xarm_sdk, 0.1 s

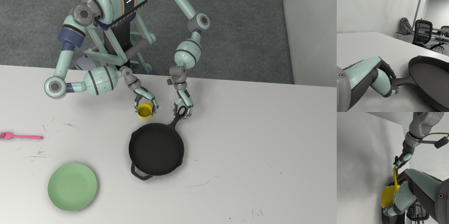R 509 -238 77, 44 -47 -77, 73 69 0, 60, tips 16 7 124, 21 81 125, 4 82 125, -12 82 121. L 629 -122 54, 15 -61 -78, -97 -25 0, 22, tips 15 -30 124, 21 -68 126, 4 -66 125, -12 -61 122. Camera 1009 -766 1685, -24 34 -91, 69 72 9
right.set_servo_cartesian([509.3, -237.8, 77.1, -179.7, 39.7, 133.5])
right.set_gripper_position(534)
right.move_thumb(16.1, 6.6, 124.4)
right.move_index(20.8, 81.3, 125.3)
right.move_middle(3.8, 82.4, 125.4)
right.move_ring(-12.4, 82.2, 121.3)
left.set_servo_cartesian([629.4, -122.2, 53.8, 179.7, -38.6, -75.3])
left.set_gripper_position(191)
left.move_thumb(15.1, -30.5, 123.9)
left.move_index(21.4, -67.6, 125.6)
left.move_middle(3.8, -66.4, 125.5)
left.move_ring(-12.4, -61.4, 121.7)

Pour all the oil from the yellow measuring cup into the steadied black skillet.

right.set_servo_cartesian([526.3, -242.2, 104.3, -179.6, 39.7, 133.5])
right.set_gripper_position(402)
right.move_thumb(13.2, 21.5, 123.4)
right.move_index(20.6, 77.2, 124.8)
right.move_middle(4.7, 75.4, 124.4)
right.move_ring(-11.9, 78.6, 120.8)
left.set_servo_cartesian([629.2, -122.3, 54.3, 179.7, -38.6, -75.3])
left.set_gripper_position(63)
left.move_thumb(16.1, -42.7, 120.2)
left.move_index(21.0, -59.6, 123.8)
left.move_middle(4.1, -61.6, 123.9)
left.move_ring(-12.3, -61.5, 121.7)
